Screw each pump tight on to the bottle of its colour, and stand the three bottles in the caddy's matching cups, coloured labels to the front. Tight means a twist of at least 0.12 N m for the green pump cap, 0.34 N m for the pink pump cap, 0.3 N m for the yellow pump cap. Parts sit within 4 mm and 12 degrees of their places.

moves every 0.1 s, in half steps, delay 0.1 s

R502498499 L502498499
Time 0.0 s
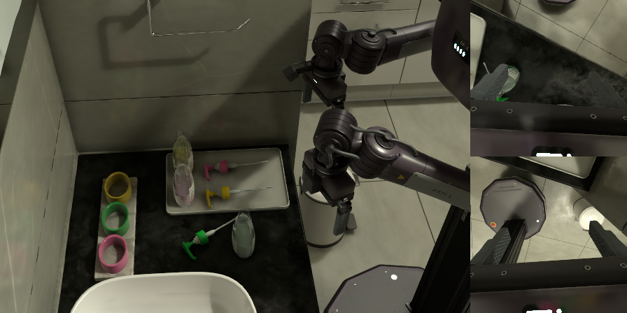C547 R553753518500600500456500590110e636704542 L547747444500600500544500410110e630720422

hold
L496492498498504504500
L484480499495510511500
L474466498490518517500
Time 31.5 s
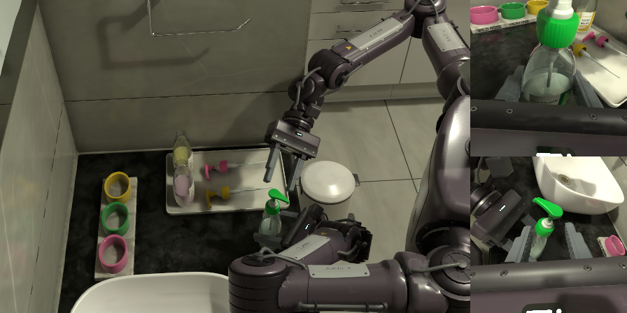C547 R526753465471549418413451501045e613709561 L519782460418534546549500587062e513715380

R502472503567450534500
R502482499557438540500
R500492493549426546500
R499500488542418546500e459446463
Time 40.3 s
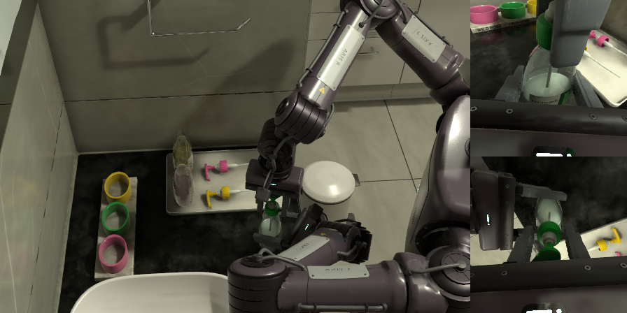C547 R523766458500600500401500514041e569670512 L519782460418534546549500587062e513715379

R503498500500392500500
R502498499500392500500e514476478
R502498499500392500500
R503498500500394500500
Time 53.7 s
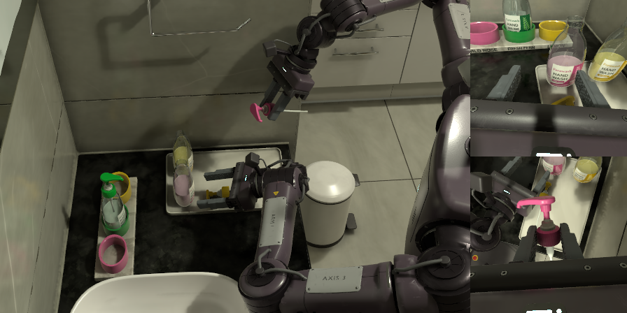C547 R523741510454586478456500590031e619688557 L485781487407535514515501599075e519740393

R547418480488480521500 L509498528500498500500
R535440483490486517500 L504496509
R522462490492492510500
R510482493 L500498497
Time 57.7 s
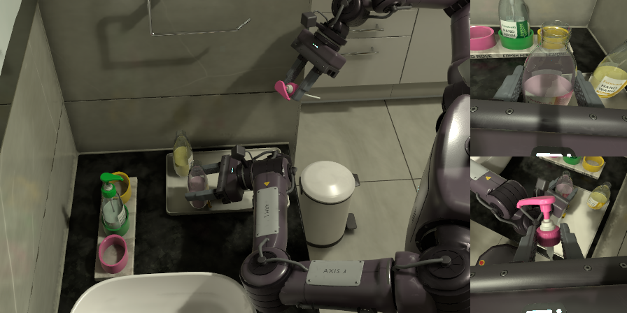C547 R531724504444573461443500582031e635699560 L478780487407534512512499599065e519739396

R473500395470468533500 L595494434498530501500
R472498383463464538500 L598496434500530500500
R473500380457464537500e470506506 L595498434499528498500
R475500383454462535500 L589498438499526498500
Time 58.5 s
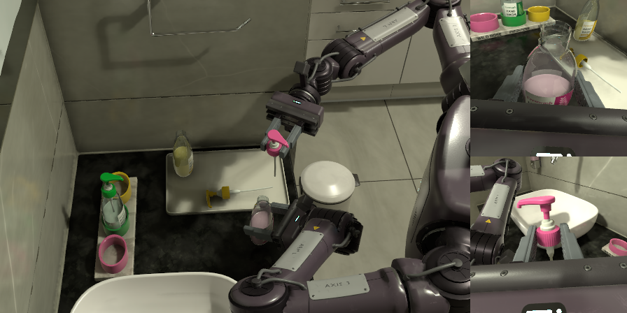C547 R521725461456509411410500544031e618705561 L514778462418534547549499587065e514721374

R500500478483488507500 L505498497
hold
hold
R503500498
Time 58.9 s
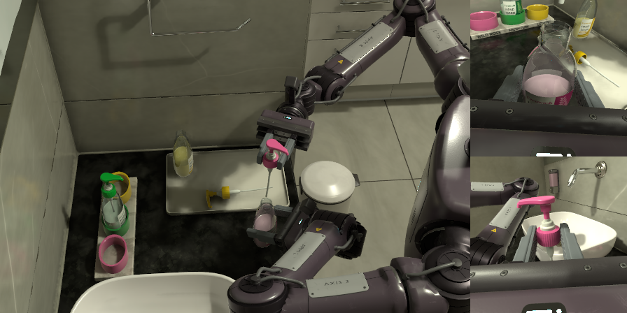C547 R520726456466493406406500535031e609709560 L516779461419534547550499587065e514720374

hold
hold
hold
R499500496
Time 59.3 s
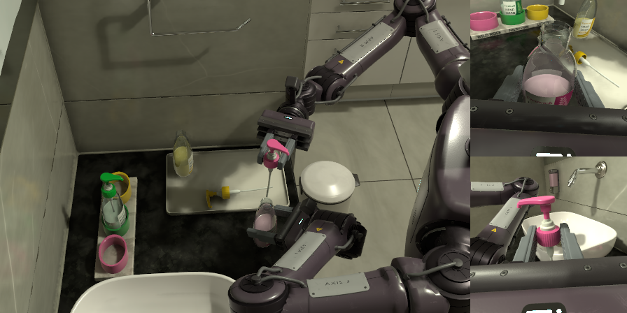C547 R520726456465493406406500535031e609709560 L516779461419534547550499587065e514720374

hold
hold
hold
R502506499
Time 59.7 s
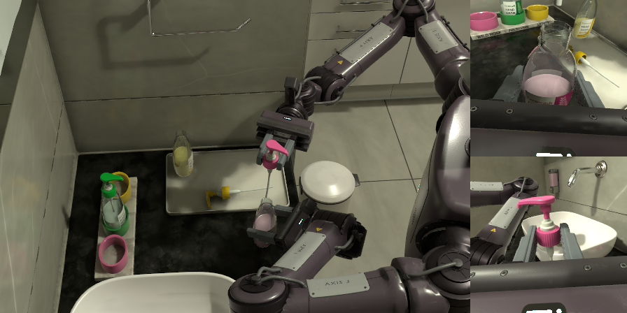C547 R519726456466493406406500535031e608709560 L516779461419534547550499587065e514720374

R503516498
R503530498e486504498
R500542497502500499500e482502495
R499556498503500498500
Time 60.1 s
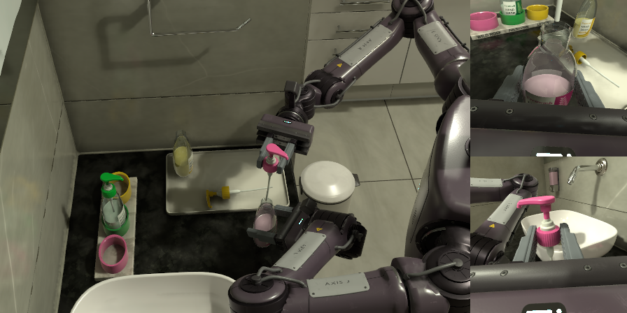C547 R520730456465493406406500535031e607710560 L516778461419534547550499587065e514720374

R500566497506498498500
R500568497510500498500
R499566498515500494500
R499558496521500492500
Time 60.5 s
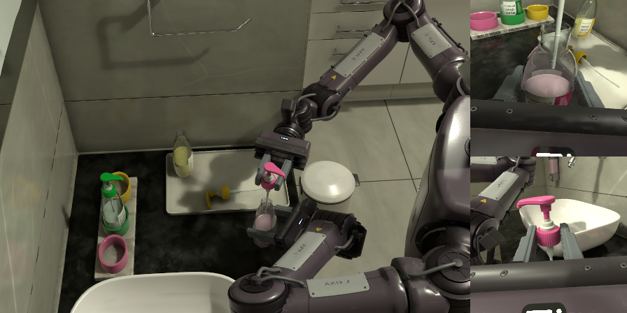C547 R519744456466498406406500534031e604712559 L515779461419534547550499587065e514720374

R500546493523500491500
R501532494520500493500e487482495
R500520497512500496500e487486495
R500508497506500498500
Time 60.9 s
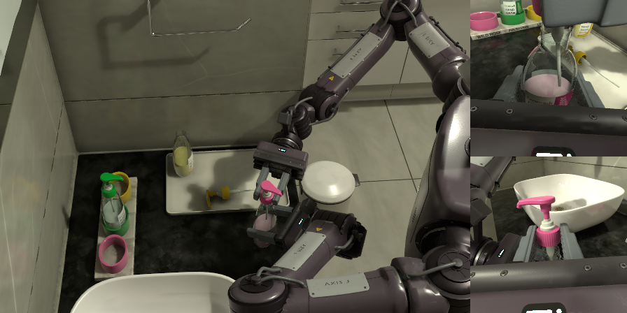C547 R519754455466514407406500534031e601710558 L516779461419534547550499587065e514720374

hold
hold
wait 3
R503496498
hold
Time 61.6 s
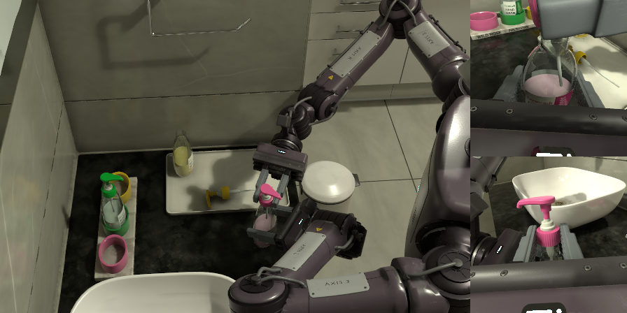C547 R519755455466517407406500534031e601709558 L516779461419534547550499587065e514720374

hold
hold
R499506498
R499512498
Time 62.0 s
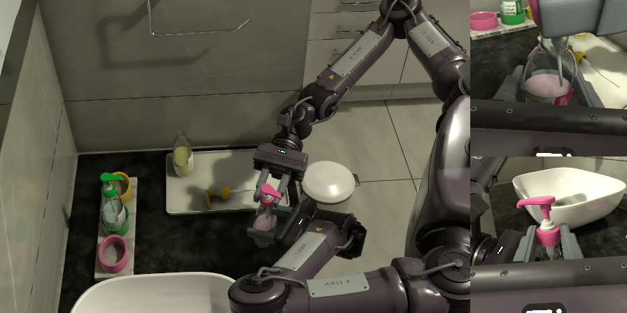C547 R519755455466517407406500534031e601709558 L516778461419534547550499587065e514720374

R502508499
R504502502
R505500504e508516504
R505500504
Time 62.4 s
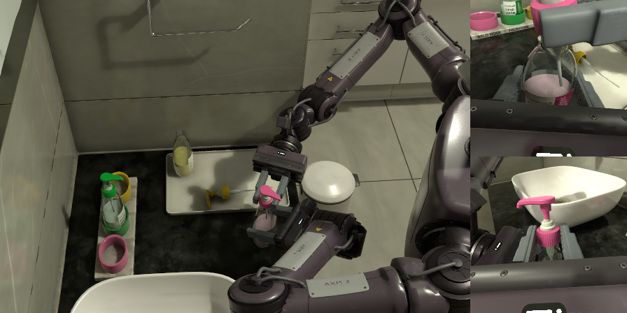C547 R519757455466517407406500534031e601710558 L516779461419534547550499587065e514720374

R505500507
R505500507500500500500 L500498497500500500500
R503500505494500502500
R502502503491500504500
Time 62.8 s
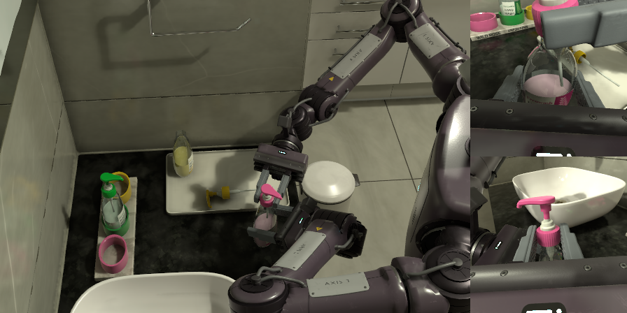C547 R519757456466515407406500534031e602712558 L516778462419534547551501586065e514721374

R502504503488502504500 L500498497
R502504503485502506500
R503504500483500507500
R502506499483500507500
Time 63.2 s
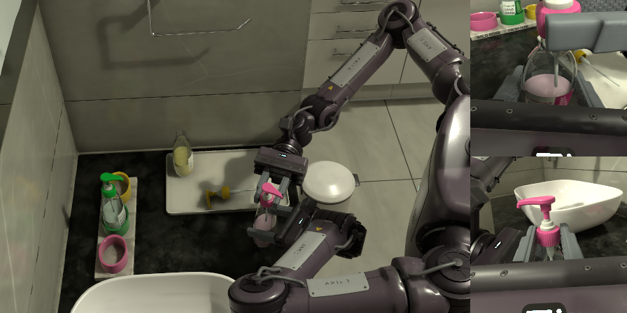C547 R519758456465503406406500535031e602716558 L516779462419535547550501586065e514720374

R500506497486500505500
R500504497491500504500
hold
R502498496
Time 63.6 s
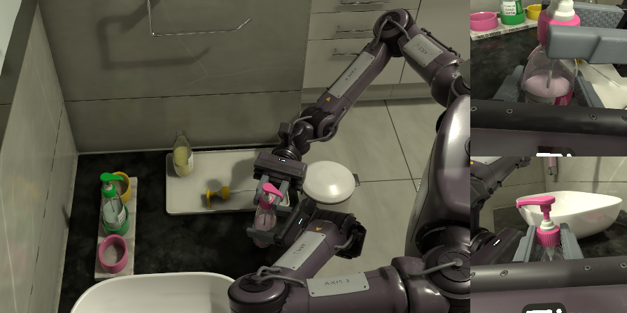C547 R519759456466494406406500534031e600722557 L515779461419534547550500587065e514720374

hold
hold
R500498497498500501514
hold
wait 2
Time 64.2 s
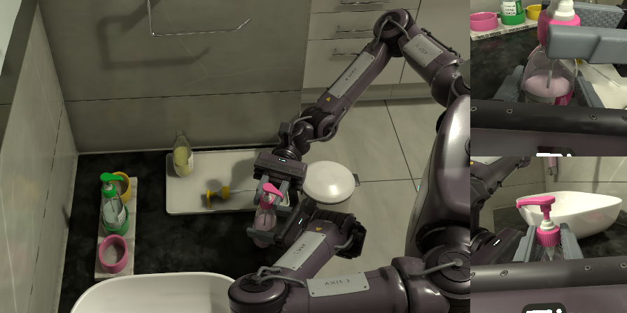C547 R519759456466494406406500534031e600722557 L515779461419534547550500587065e514720374

hold
hold
R503500500
R507500510
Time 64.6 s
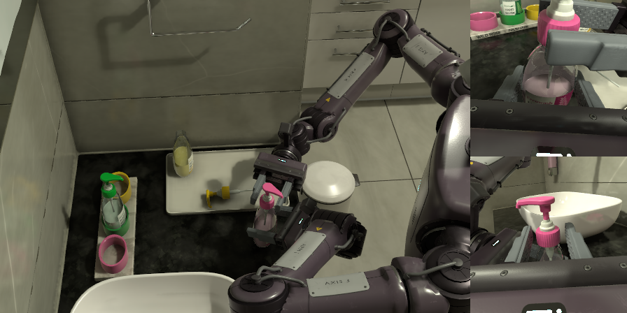C547 R519759456466494406406500534045e600722557 L516779462419534547550500587065e514720374

R510498522503500500500
R516492533515500507500
R518486536529500514500
R512476528550496523500
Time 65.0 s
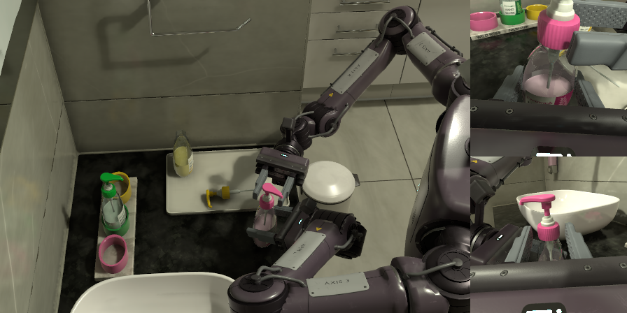C547 R521758461466497406406496534045e605720559 L515779462419534547550500587065e514720374

R508470514569492532500
R505466507577484537500
R503464505578478536500
R505464507579470533500
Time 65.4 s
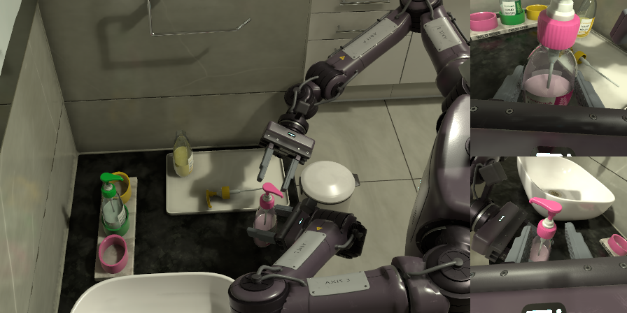C547 R522753466468532411409462519045e612704560 L516779462419534547550500587065e514720374

R506464508577464530500
R505468507572454533500
R504478502562444537500
R501488494552432544500
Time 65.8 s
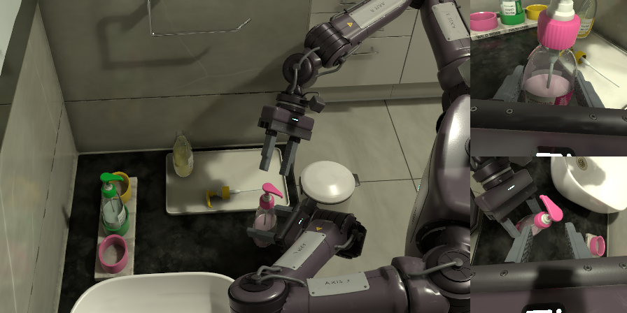C547 R523745468476570433424443468045e607684553 L516779462419534547550500587065e514720374

R499496491545422547500e471434447
R498500490540416547500e476440444
R498500487538412544500e476446444
R498500487536410541500e471464452
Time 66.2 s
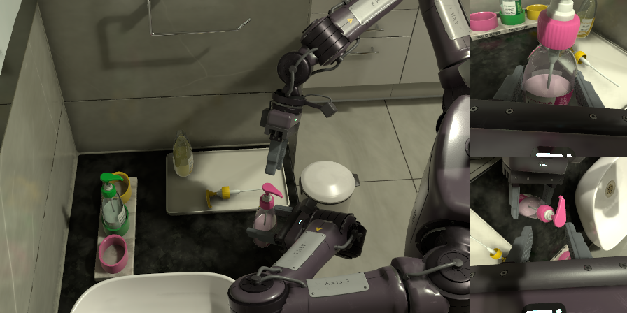C547 R523744467482585450479447418045e601669542 L515779462419534547550500587065e514720374

R499502488535408539500e472468453
R498502490534406535500e473470451
R498500490533404530500e473470448
R499500488531404527500e476472444
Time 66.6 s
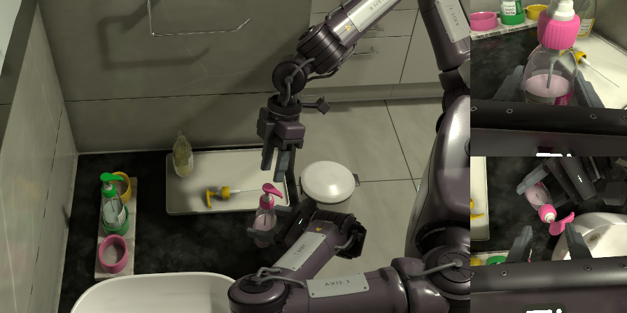C547 R522744464487592463551475418045e596661531 L515779461419534547550500587065e514720374

R499500488530402525500e478474444
R500500490529400521500e477482446
R500500490527398515500e476482441
R498498490525398512500e476484441
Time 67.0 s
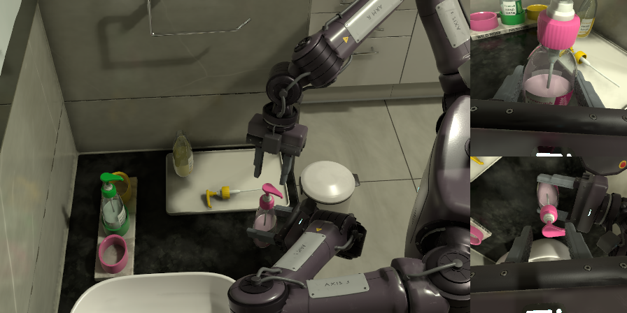C547 R521745462491597477596502473045e592655520 L515779461419534547550500587065e514721374

R498498490524398510500e479486439
R500500490523398506500e481490438
R500506493521402502500
R500522493516418499500
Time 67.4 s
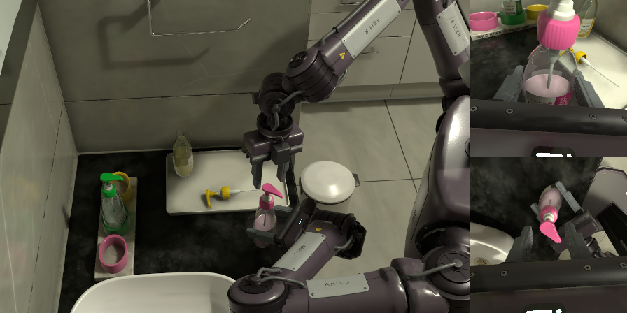C547 R520745460497600492587507549045e588652507 L515779461419534547550500587065e514720374

R501540494510438498500
R500556497504460499500
R501566502500476500500
R504554502500486500500
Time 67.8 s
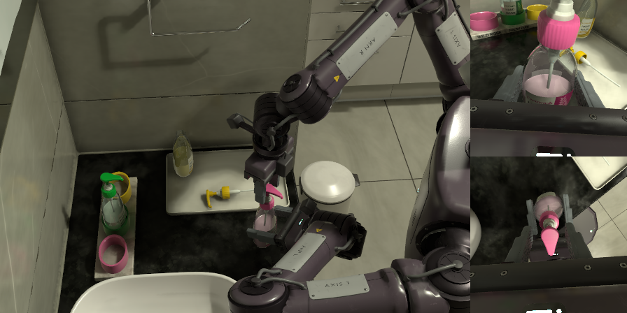C547 R520753458500600500554500584045e584652497 L515779461419534547550500587065e514721374

R504534502500492500500
R503514500
hold
hold
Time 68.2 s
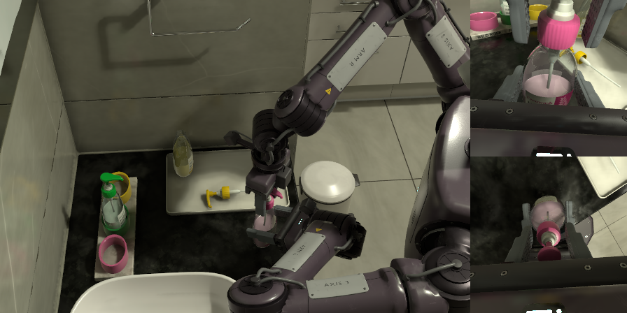C547 R520762459501600500547500588045e580655496 L515779461419534547550500587065e514721374

hold
hold
hold
R504498502
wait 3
R501498502501500502460
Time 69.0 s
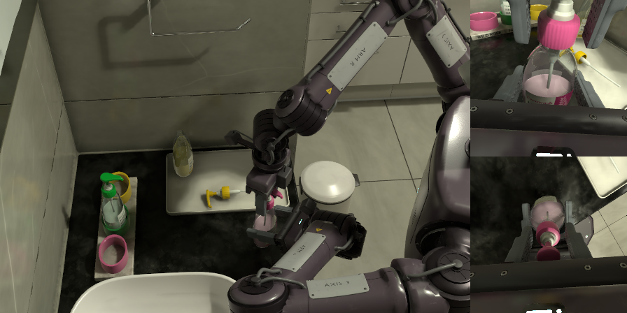C547 R520762459500600500547500588045e581654497 L515779461419534547550500587065e514720374

R503498500501500502460
R503498500500500500460
hold
R503500500
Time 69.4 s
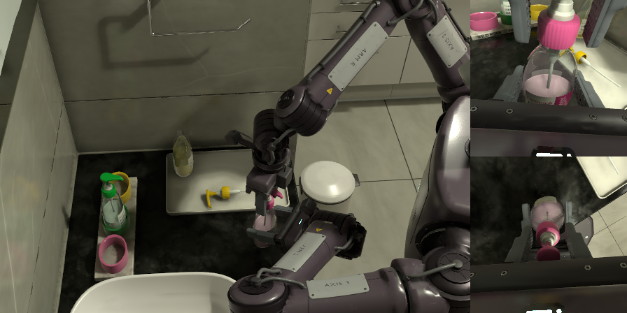C547 R520762459500600500547500588044e581654496 L515779461419534547550500587065e514720374

R503500500498500501464
hold
R503500500500500500500
R503498500500512500500
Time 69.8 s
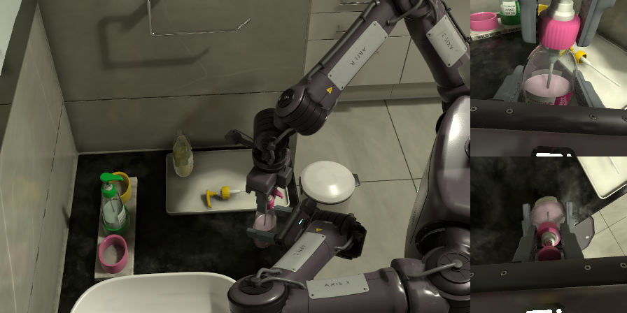C547 R520762459500600500547501588031e581654497 L516779461419534547550500586065e514721374

R502498499500534500500
R502498499500560500500
R503500500500584500500
R503500500500600500500
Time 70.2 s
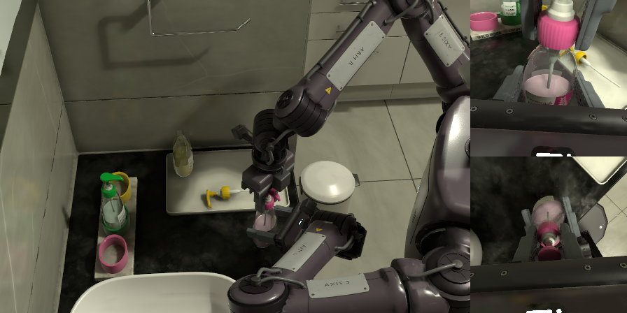C547 R520762459500600500574500568031e579656498 L515778461419534547550500587065e514720374

R501500502498606501500
R502500499500606503500
R502500499501606502500
R502500499500606500500 L504498499
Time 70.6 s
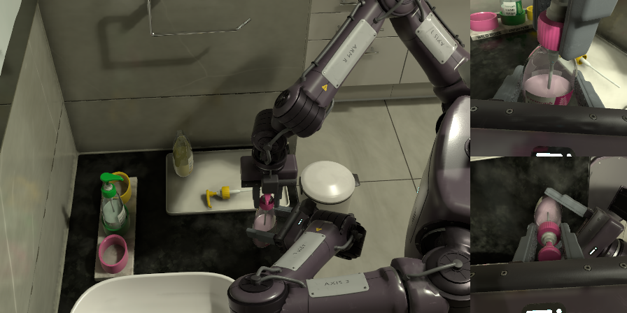C547 R520762459500600500600500495031e576661505 L515779461419534547550499587065e514720374

R500500500500606500500e484522516
R501500502501606502500
R501500502501606502500
R501500502503606500500
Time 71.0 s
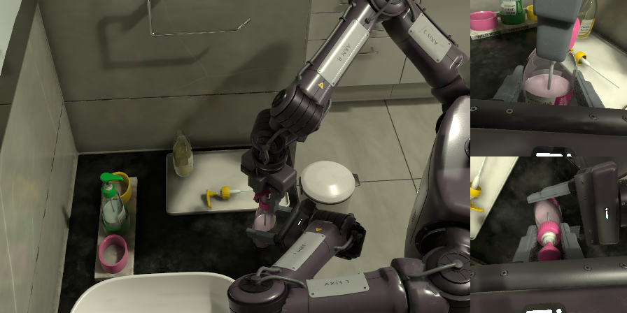C547 R520762459500600499566499425031e572665509 L515778461419534547550499587065e514720374

R501500502503604500500
R500500500503606500500
R501500502503606500500e486522505
R501500502503606500500e492510499
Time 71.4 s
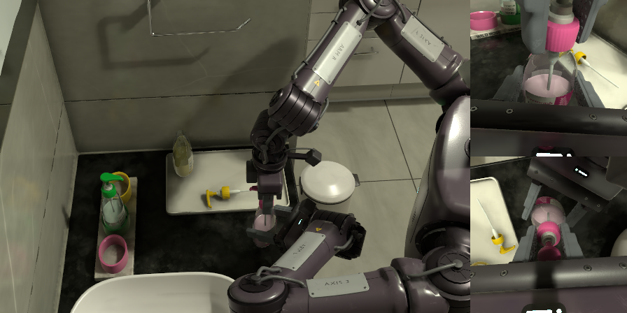C547 R520762459500600499492499400031e569672513 L515778461419534548550498587065e514720374

R501500502503606500500e495502493
R501500502503606500500e495500493
R501500502502606499500e497500492
R501500502502606499500e497500492
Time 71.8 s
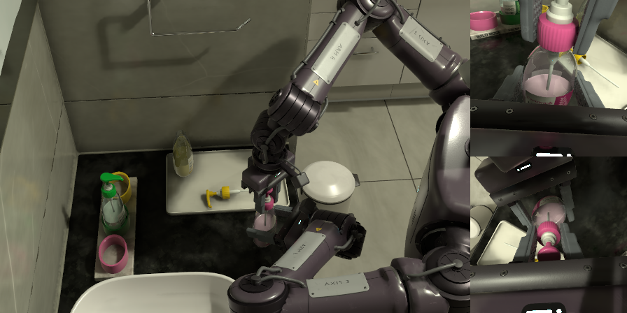C547 R520762458500600499423499437031e568673514 L515778461419534548550499586065e514720374

R501500502502606499500e496500491
R502500503504604499500e496498491
R504500502502604499500e497500492
R504500502502606499500e498500494
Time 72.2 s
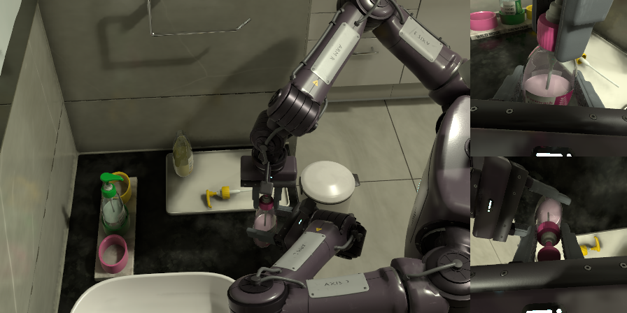C547 R520762459500600499401500511031e568673514 L515778461419534548550499586065e514720374

R503500500502606499500e497500492
R503500500502606499500e495500493
R504500502502606499500e497500495
R502500503502582499500
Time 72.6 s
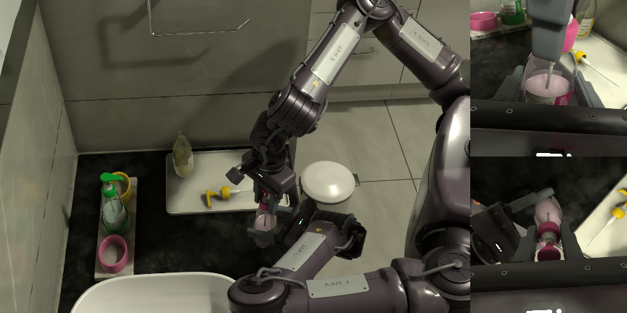C547 R520762459500600499439501579031e568673514 L516778461419534547550500586065e514720374

R504500502502540499500
hold
hold
R503500500501500502510
